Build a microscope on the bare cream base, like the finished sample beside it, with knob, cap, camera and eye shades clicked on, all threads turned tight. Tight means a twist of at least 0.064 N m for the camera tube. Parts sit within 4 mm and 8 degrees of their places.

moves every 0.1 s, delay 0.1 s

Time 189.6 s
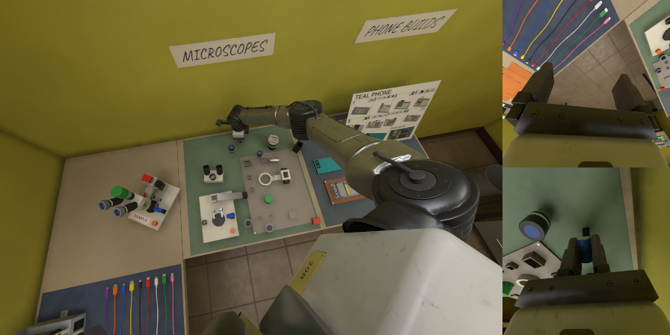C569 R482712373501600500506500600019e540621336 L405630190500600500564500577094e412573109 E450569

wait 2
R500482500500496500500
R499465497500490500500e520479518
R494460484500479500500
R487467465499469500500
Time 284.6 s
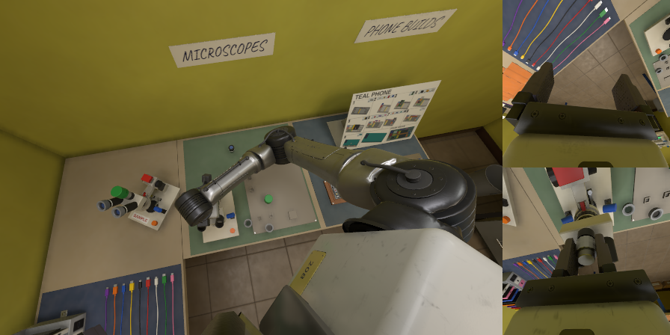C569 R460667271499600505599501490029e524635317 L405630190500600500564500577094e412573109 E450569

R500500500500555503500e510522478
R500500500500534502500
R500500500500513501500
R500500500500502500500
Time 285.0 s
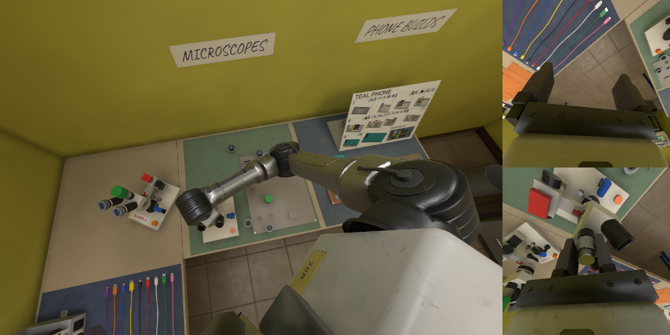C569 R460667271499600505574504433029e527641311 L405630190500600500564500577094e412573109 E450569

hold
R500500500500499500510
hold
R500500500500500500500
hold
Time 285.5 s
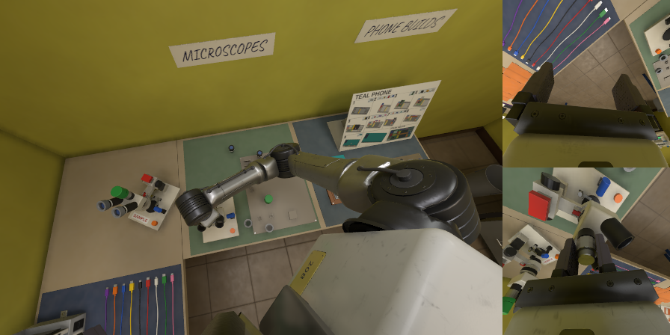C569 R460667271499600505574504433029e527641311 L405630190500600500564500577094e412573109 E450569

hold
hold
hold
hold
R500500500500486499500
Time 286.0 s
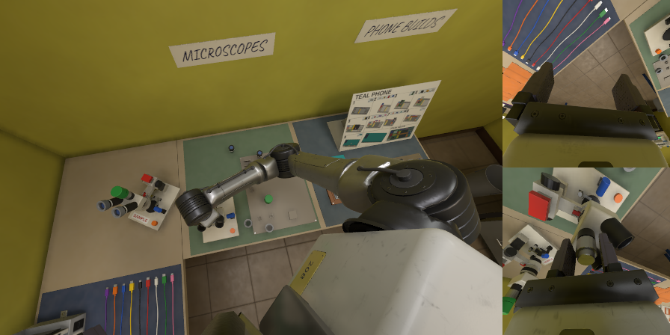C569 R460667271499600505574504433039e527641311 L405630190500600500564500577094e412573109 E450569

R500500500500471499500
R499500501500458498500e492481519
R500500500500449498500
R500499501500445497500
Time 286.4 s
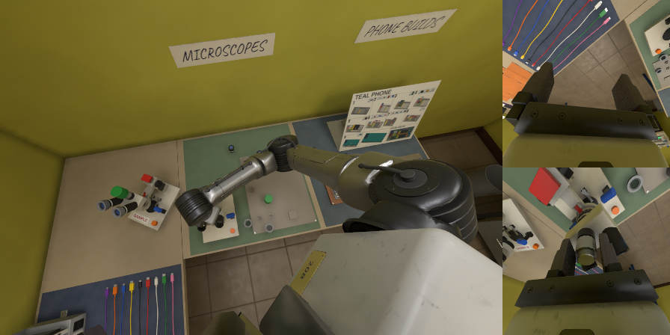C569 R459667271499600505599502483039e524635317 L405630190500600500564500577094e412573109 E450569

R501500500500444497500e488477519
R500500500500444497500
R500499500500445498500
R500499500500445498500
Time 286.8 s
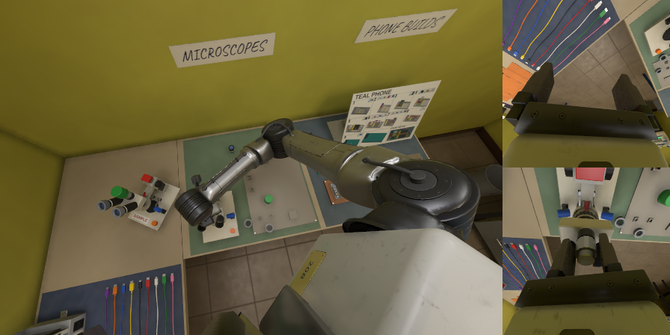C569 R460667271499600505580498561039e519625325 L405630190500600500564500577094e412573109 E450569

R500500500501444497500e488476512
R499500500501444497500
R499499500500444497500
R500500500500444497500
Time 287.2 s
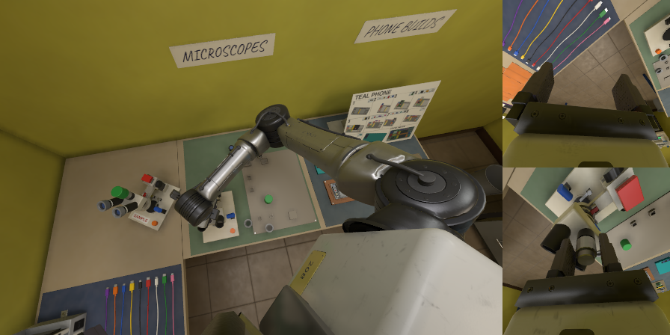C569 R459667271499600505509495599039e514616329 L405630190500600500564500577094e412573109 E450569

R500500500500444497500e488477508
R500500500500444497500
R500499500500444498500
R500499499500445498500
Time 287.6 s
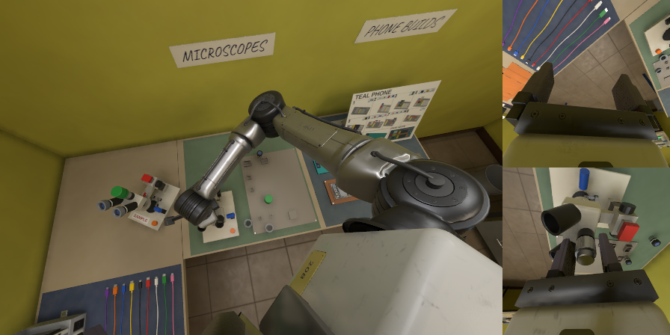C569 R459667271499600504433496574039e510607332 L405630190500600500564500577094e412573109 E450569

R500500499501445497500
R500500500501444497500e488477503
R500500501500444497500
R500499501500444498500
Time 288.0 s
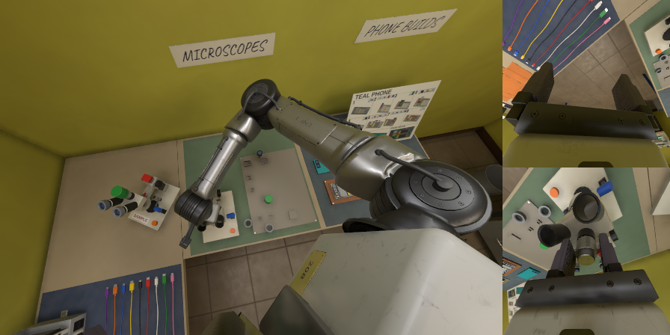C569 R460667271499600505400499502039e505598333 L405630190500600500564500577094e412573109 E450569

R500500500500444498500
R500500499501444498500
R500500500501445497500
R500499500501444497500e488478497
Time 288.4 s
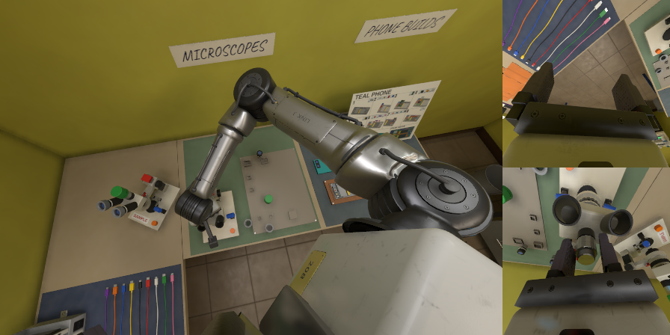C569 R460667271499600505431503428039e501590332 L405630190500600500564500577094e412573109 E450569

R499499500500444497500
R500500500500444497500
R500500500500444498500
R500500500500444498500
